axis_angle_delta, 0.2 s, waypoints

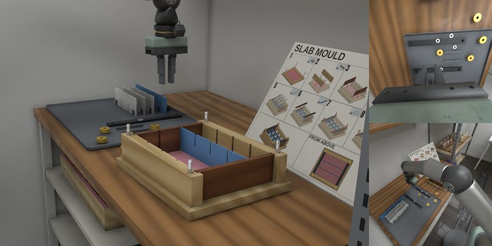R 699 -59 147, 0 -1 -100, -100 -3 0, 18. Base. Camera 123 -1202 400, 47 84 -29, 88 -48 2

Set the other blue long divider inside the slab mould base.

position: 1.5 5.2 0.0; rotation: 0.70 -0.10 -0.71 0.7
base: 0.0 0.0 0.0
